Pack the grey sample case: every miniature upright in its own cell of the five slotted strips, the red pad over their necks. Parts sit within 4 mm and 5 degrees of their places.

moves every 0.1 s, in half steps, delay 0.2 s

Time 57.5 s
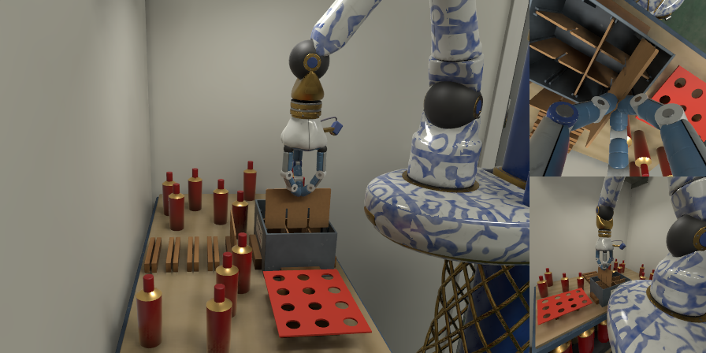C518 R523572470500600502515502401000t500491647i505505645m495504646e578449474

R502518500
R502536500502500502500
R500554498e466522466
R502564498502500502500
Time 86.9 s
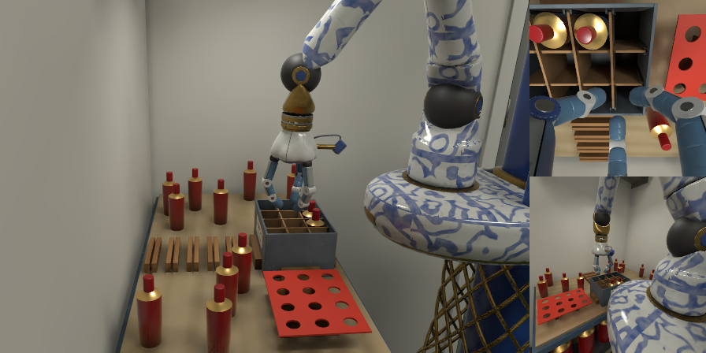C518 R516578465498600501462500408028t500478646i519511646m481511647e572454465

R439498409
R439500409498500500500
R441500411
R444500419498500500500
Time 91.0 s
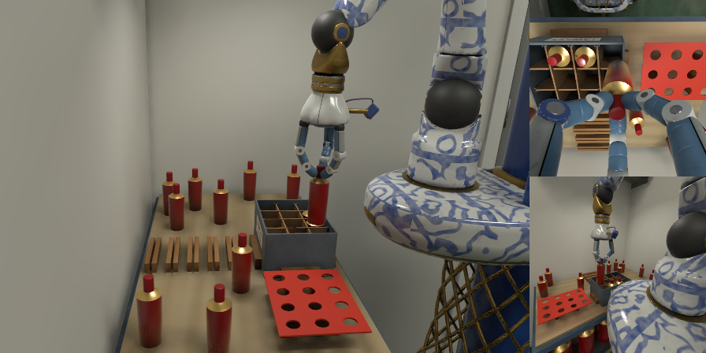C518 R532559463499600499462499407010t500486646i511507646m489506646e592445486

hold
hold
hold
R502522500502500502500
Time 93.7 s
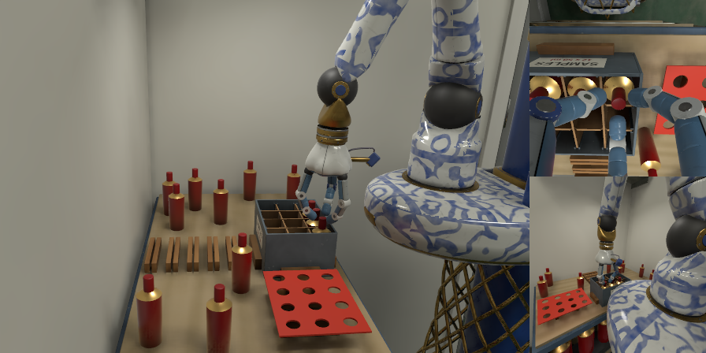C518 R535581467497600501463500407026t500479646i518510646m481510646e578450469

R490498603500502498500e486498531
R490500609e478500529
R492502609e475504527
R490502609e471506526
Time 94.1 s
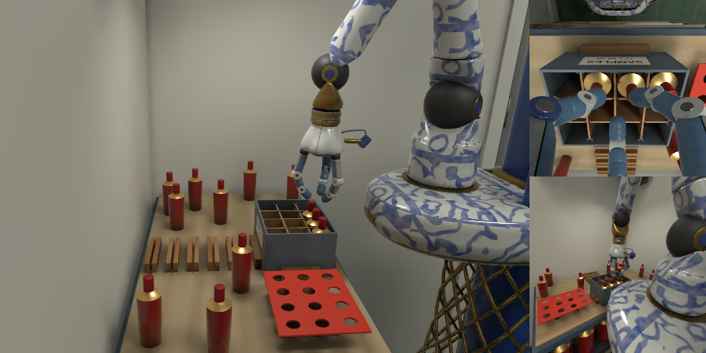C518 R533578485498600500462500407027t500478646i519511646m481511646e581448478

R490500609e465508524
R490500609500500500500e461510526
R490502609
R490502609
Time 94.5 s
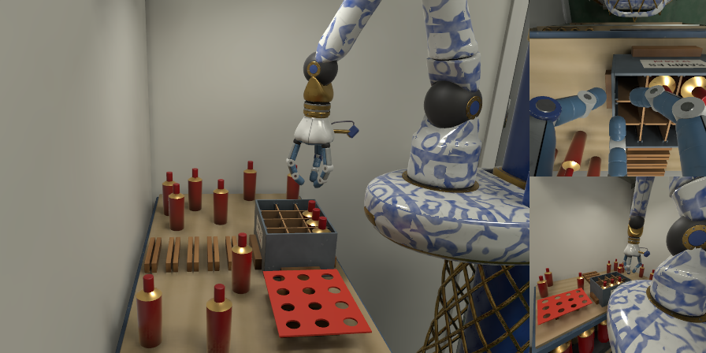C518 R531578508499600500462500407027t500478646i519511646m481511646e575449484

R490500609
R492500609
R492500609502500498500
R490500607
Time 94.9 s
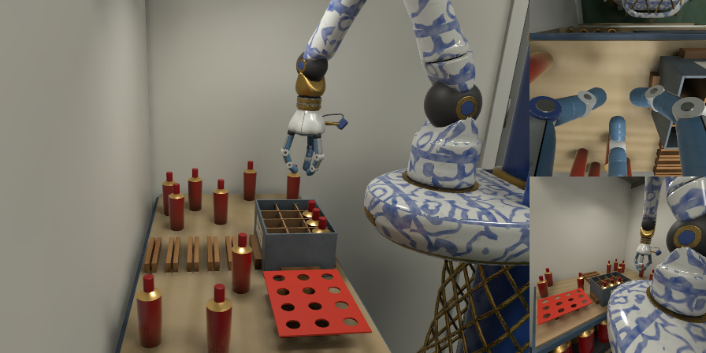C518 R529578531499600499462499407027t500478646i519511646m481511646e566452492

R490500603e458528544
R491500597e464528544
R494500574e474524537
R497502550
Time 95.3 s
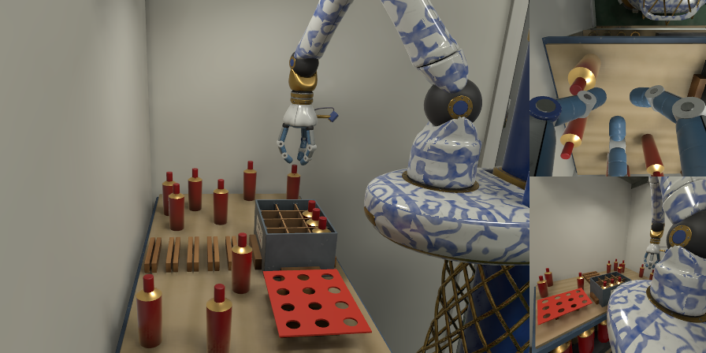C518 R527578553500600499463500407027t500478646i519511646m481511646e557458502

R499504526
R499506510
R498504502
hold
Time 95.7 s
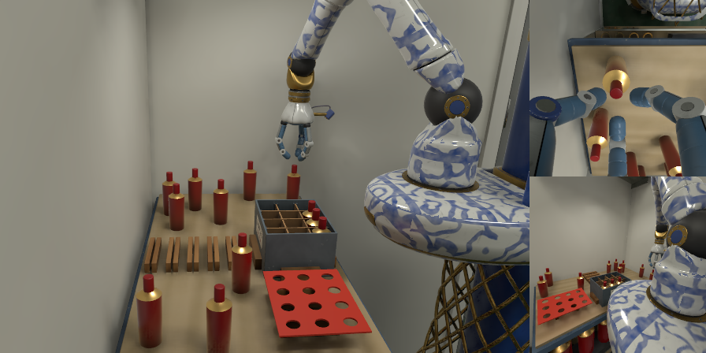C518 R526579563500600500463500407027t500478646i519511646m481511646e553462508

hold
hold
R502526500t500504500i497498500m504498500
R504548500
R502546502t500504500
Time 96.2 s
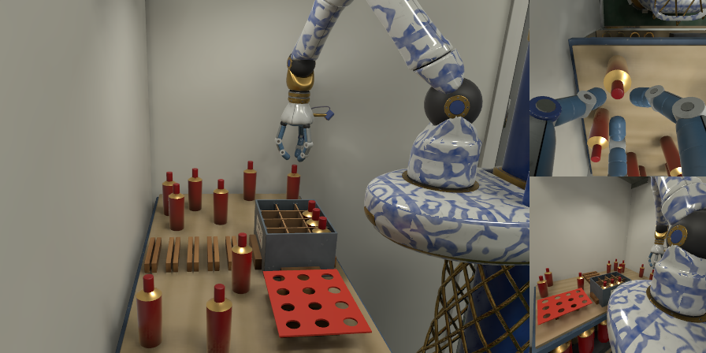C518 R526580563500600500463500407027t500478646i519511646m481511646e552462508

R502528500t500504500i497498500m504498500
R502512500t500504500i497498500m504498500
Rt500504500i497498500m504498500
R500500500t500504500i497498500m504498500
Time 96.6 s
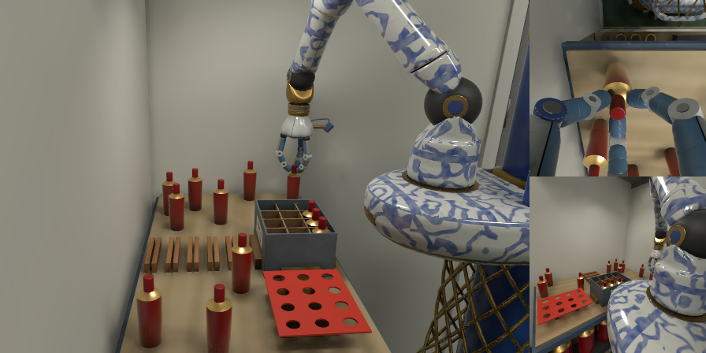C518 R527588563500600500462500407018t500484646i515509646m485508646e549466512

Rt500499500i497498500m499500500
Rt500499500i499499501
Rt500505497i495497497m507495496
R500496500t500511495i490494493m513492493
R500480496i489494493m513493493
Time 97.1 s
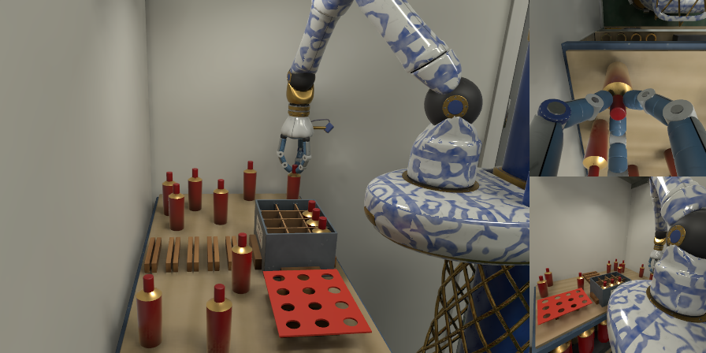C518 R527588563500600500463500407014t500485647i513507647m486508647e549466512

R499460486t500509496
R502448460i491495495m512493494
R504446432t500509496i490494494m513492493e541458440
R505448416t500510495i488493493m514492492e551458435
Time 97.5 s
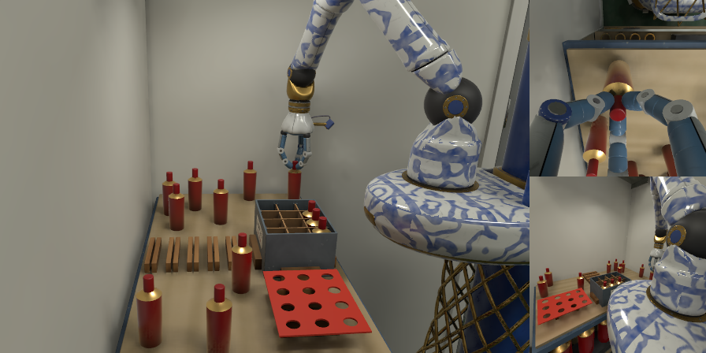C518 R527584562500600500462500407011t500487646i512507645m488507646e551463510

R505450410t500512494i487492492m516491490e561460441
R505450410i486492492m516490490
R505450410498500498500
R505454410
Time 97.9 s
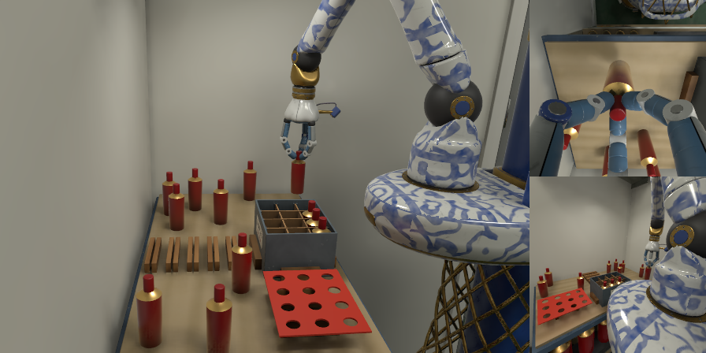C518 R528573546499600501463500407010t500487646i512507645m488507646e562454497

R507456407
R507464405
R507474403
R505486404
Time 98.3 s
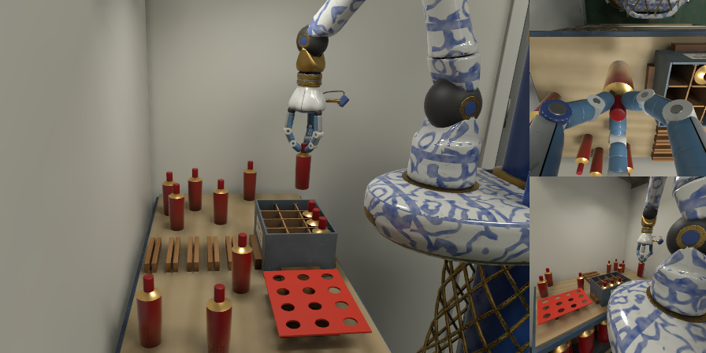C518 R529563526499600501462500407010t500487646i512506645m488507646e581447491

R503494410
R502502432
R502506456
R501506478
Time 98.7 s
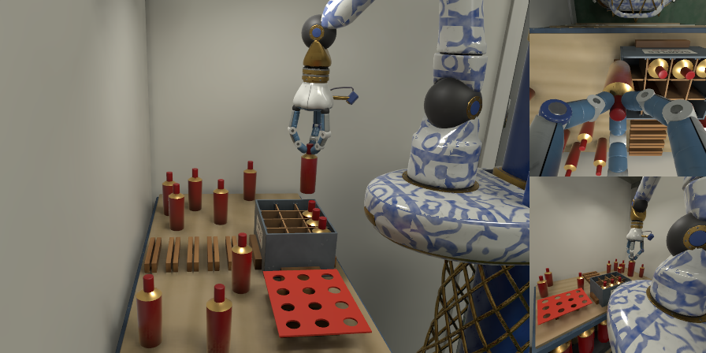C518 R530559506499600501462500407010t500487646i512506645m488507646e592445493

R501506490
hold
hold
hold
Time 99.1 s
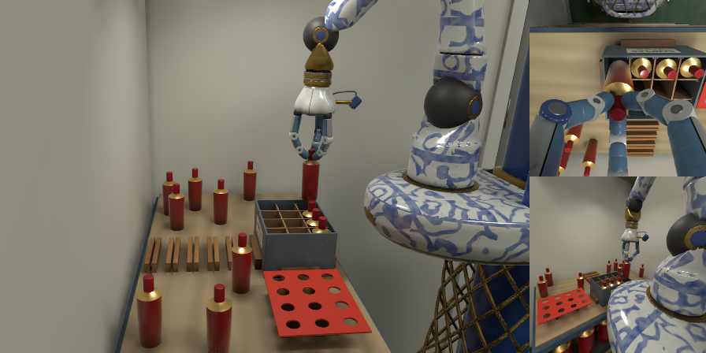C518 R530561500500600500462500407010t500487646i512506645m488507646e592445493

R500514502502500504500
R500534502506500508500
R500566500
R500590498t500512494i486493493m517490490
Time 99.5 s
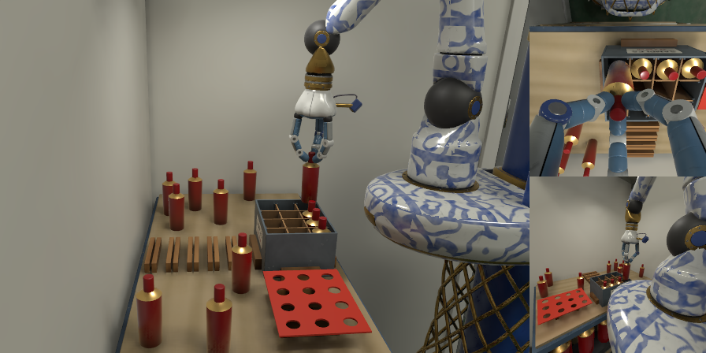C518 R530563500498600501462500407010t500487646i512506645m488507646e592445492

R498592500500500502500
R500576502
R502554504
R500532502
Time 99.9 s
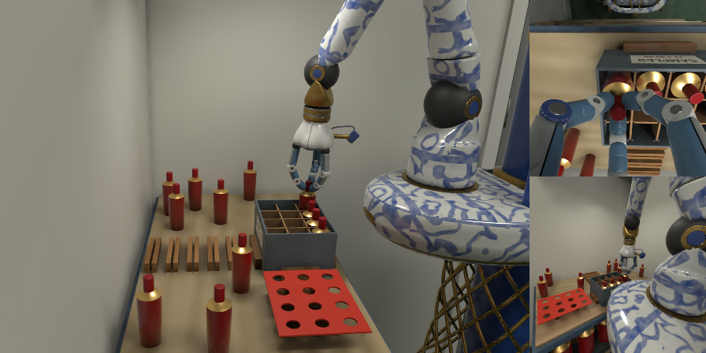C518 R530581500496600503463501407010t500487646i512507646m488507646e576449484

R500514500
hold
hold
hold
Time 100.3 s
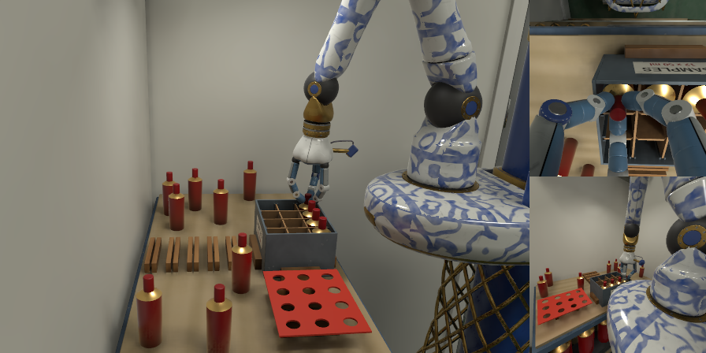C518 R530587500496600502462501407010t500487646i511507646m488507646e567452484

Rt500509495i490495494m513493492
Rt500503499i496498499m505497498
R500498500t500499500i501500500m499500500
Rt500499500i501501500m499501500
Rt500498500i501501500m499501500
R500498500t500498500i502501500m498501500
R500492500t500494500i505503500m495503500
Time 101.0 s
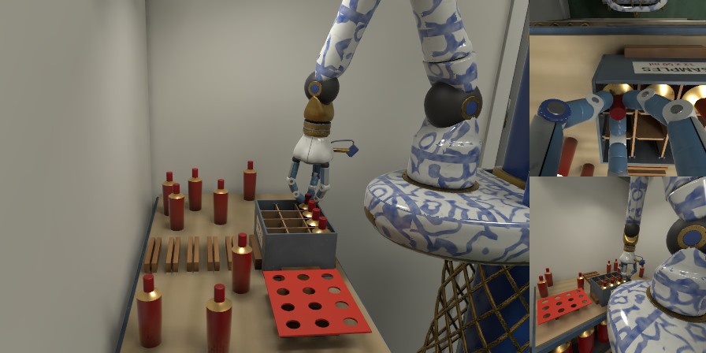C518 R530587500496600502463501407014t500486646i513507646m487508647e567452484

R500484498t500494500i505503500
R496464492
R487448481e549484487
R469460452500500498500t500499500
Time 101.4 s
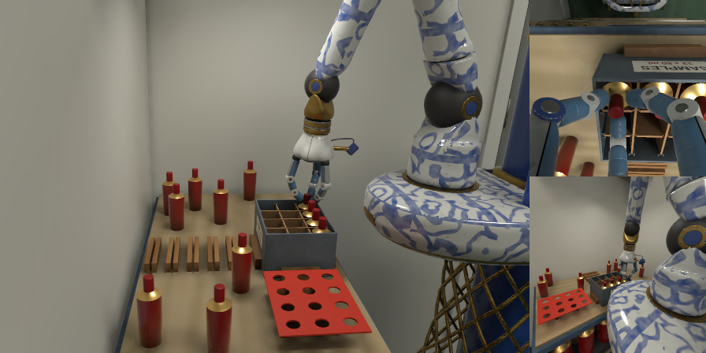C518 R530585500496600502463501407023t500480646i517510646m483510647e569451484

R450484425
R439498411500500496500
R441500407
R443500407
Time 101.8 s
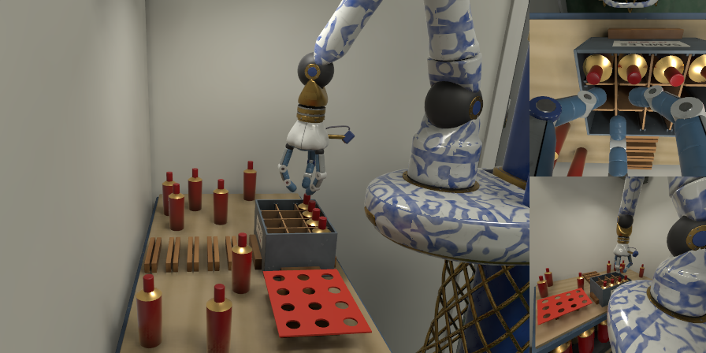C518 R524578490496600502463501407027t500478646i518511646m481511647e574450478

R441500407496500500500
R439500407496500498500
R439500407
R441500409e473536449
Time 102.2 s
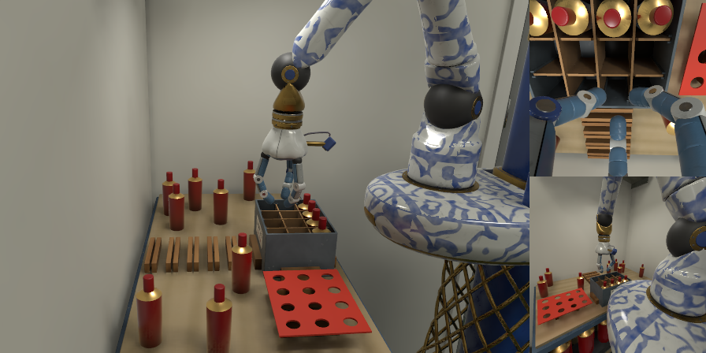C518 R512578470498600502462501407027t500478646i518511646m481511647e568455468

R445500415498500500500e475536453
R458502434e478530467
R472502457496500500500e483520479
R485504477e489512489
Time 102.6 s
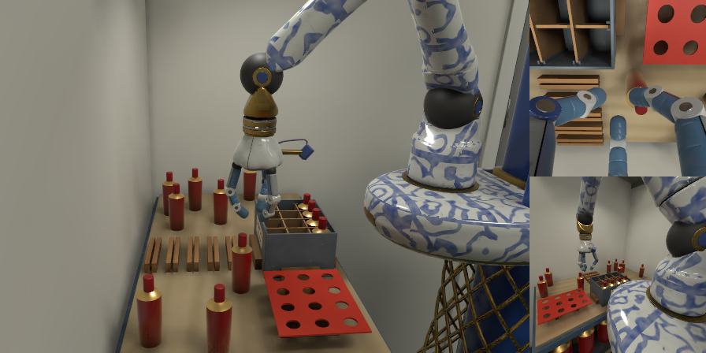C518 R500578451500600501462501407027t500478646i518511646m481511647e562463457

R493506490e494506496
R498504498
R500500500500500500500
R500500502
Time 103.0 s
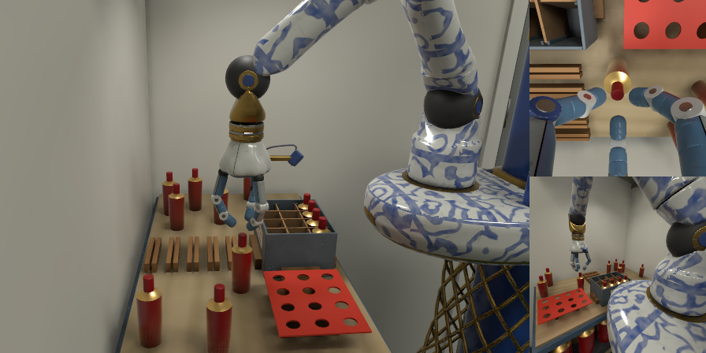C518 R496579444500600500462500407027t500478646i518511646m481511647e560466454

hold
hold
hold
R500526500t500505500i496498500m505497500
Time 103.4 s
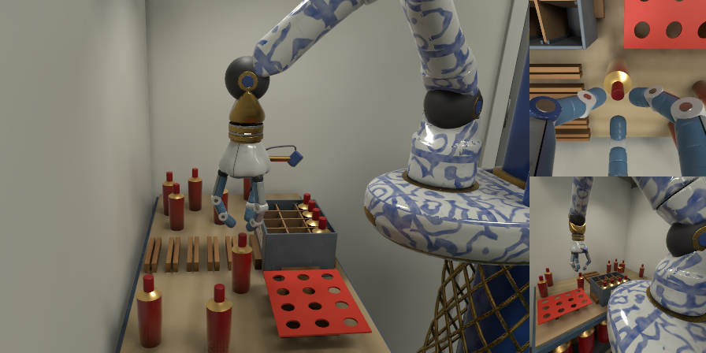C518 R496579445500600500462500407027t500478646i518511646m481511647e559466454

R500550500
R498546500t500505500i496497500m505497500
R500528500t500505500i496497500m505497500
Rt500505500i496497500m505497500
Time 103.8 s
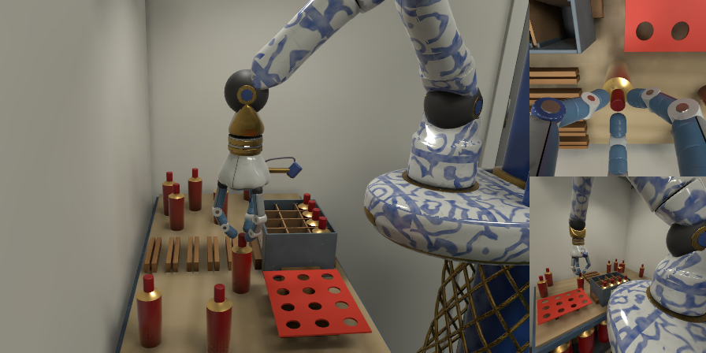C518 R496586445500600500462500407019t500482646i516509647m485509647e557468453

R500504500t500505500i496498500m505497499
Rt500502499i497499499m504497498
Rt500506497i491495495m510494494
Rt500511494i485491491m515491490
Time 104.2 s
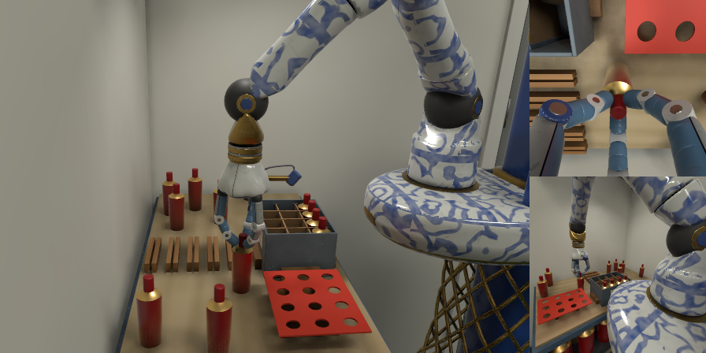C518 R496588444500600500462500407012t500486647i513507647m488507648e555470452

Rt500513493i484491490m517490489
R500496502t500510495i487493492m514492492
R500476502t500508496i489494494m511493494
R502452504
R508426508
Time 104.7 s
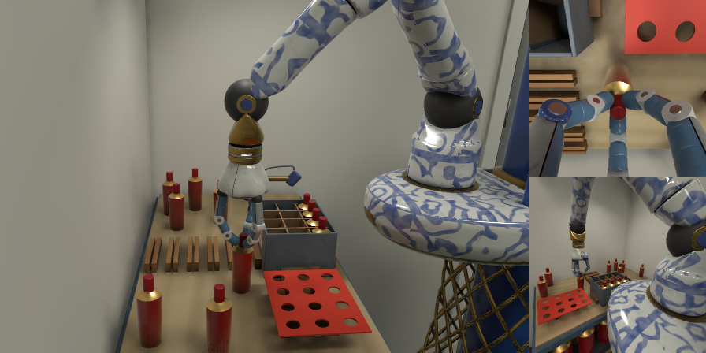C518 R496588445500600500462500407010t500487646i512507646m489507647e555470452

R513406513m512493493
R517398519t500510494i487493492m514492491
R523400527t500512494i485492491m515491490e554454537
R538420544i485491491m516491490e559456545
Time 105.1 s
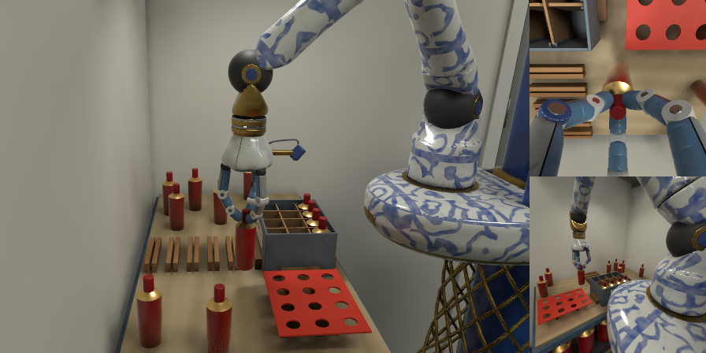C518 R497574446500600500462500407011t500486646i512507646m489507647e562462457

R553444561e559456557
R564470575t500512494e555462563
R568490578e553468563
R570502578e549474561
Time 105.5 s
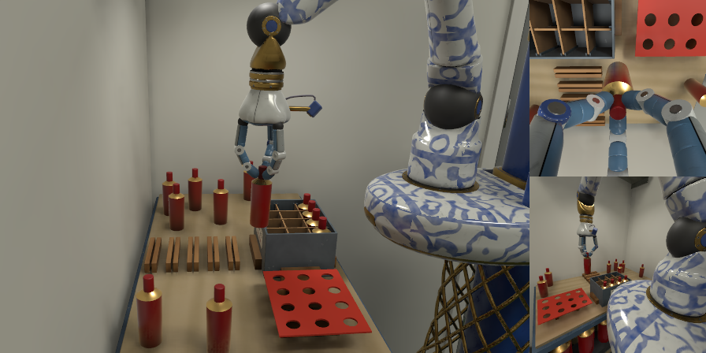C518 R505557455499600500462499407010t500487646i512506646m489506646e575452467

R564506573
R547516554
R526526531
R509524512
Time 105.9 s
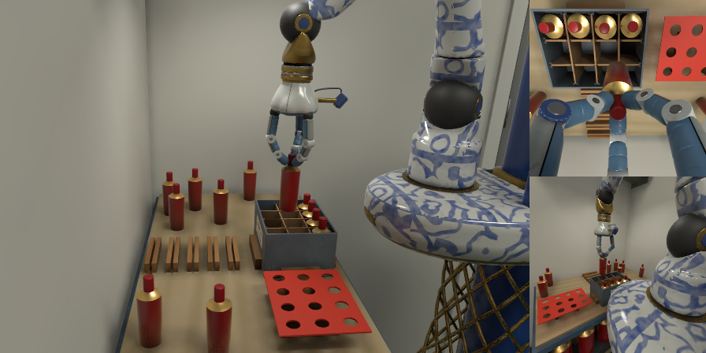C518 R519556472499600500462499407010t500487646i512506646m489506646e585446481

R502514504
R502506500
hold
R500500500
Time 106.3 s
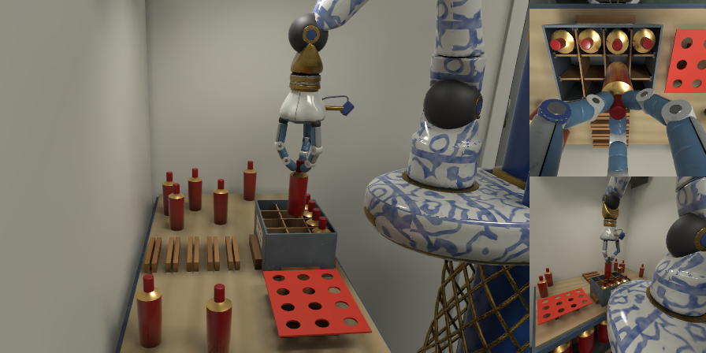C518 R522561476500600500462500407010t500487646i512506646m489506646e585446482

hold
R500502500
R498520500
R496544500
R496572498
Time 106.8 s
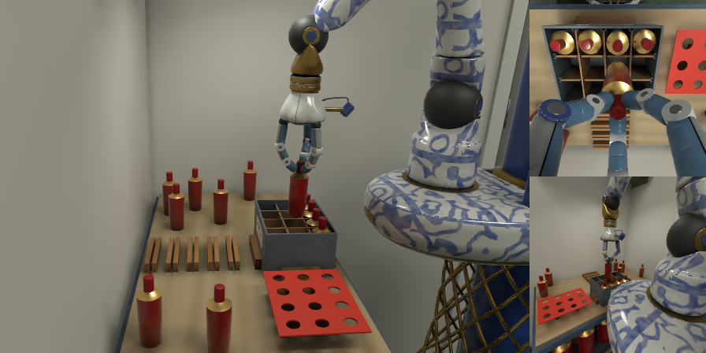C518 R522561476500600500462500407010t500487646i512506646m489506646e585446481

R498588498
R500586500
R500570502
R502548502
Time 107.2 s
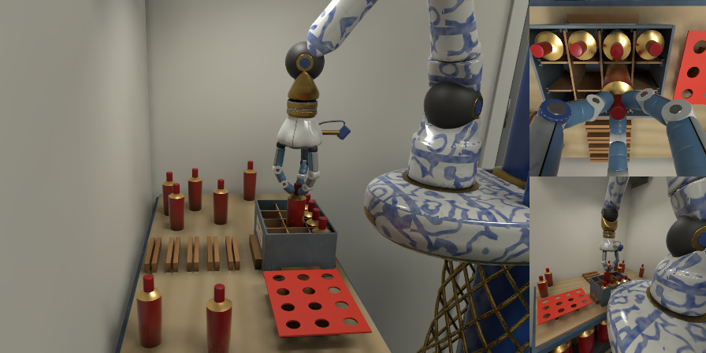C518 R522575475500600501462501407010t500487646i512506646m489506646e575451473

R502528500
R500512500m515491491
hold
hold
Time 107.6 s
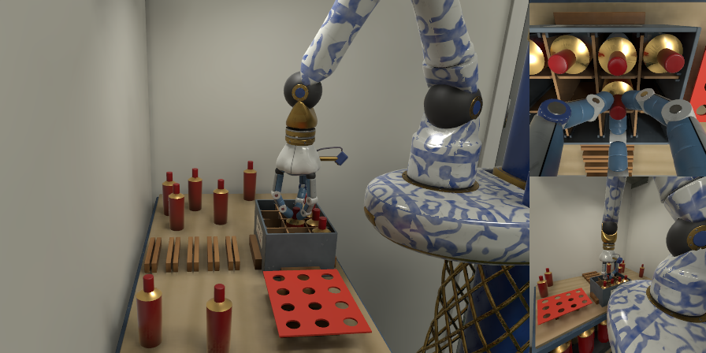C518 R522587475500600500462501407010t500487646i512506646m489506646e565456469

Rt500509495i488494493m511493493
R500498500t500503499i496498498m504497498
Rt500499500i501500500m499500500
R500498500t500499500i501500500m499501500
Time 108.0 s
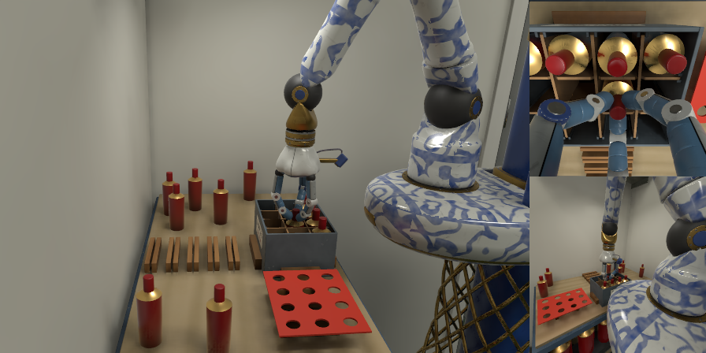C518 R522587475500600500462500407010t500486646i512506646m489506646e565456469

R500498500t500498500i501501500m499501500
R500496500t500498500i502501500m498501500
R500492500t500494500i505503500m494503500
R500484500
R494464506
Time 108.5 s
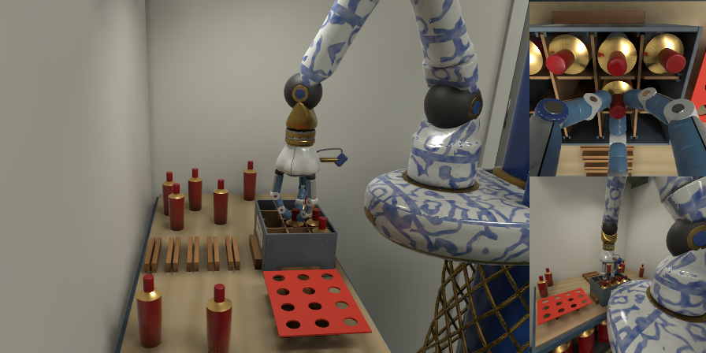C518 R522587475500600500462500407015t500484646i514508647m487508647e565455469

R487448517i502502500
R462462542m499501500e501496512
R439486565e462514508
R426498578e443524511
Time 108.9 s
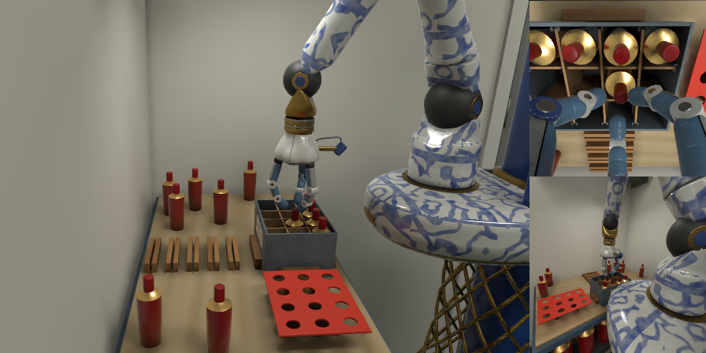C518 R520580477500600500462500407026t500478646i519510647m482510647e570453472

R426500582e441528519
R428500582e441530523
R426500580e441532525
R426500580500500502500e441534529
